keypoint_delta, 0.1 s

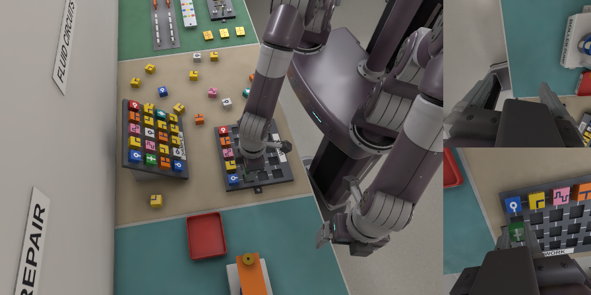R 65 805 435, 0 100 0, -17 0 99, 29. L 255 701 194, 0 100 1, -100 0 9, 94. Base. Camera 868, -2 84 54, 100 2 0

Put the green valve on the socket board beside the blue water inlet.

R498514502496501528506501471 L500500500 B500500500
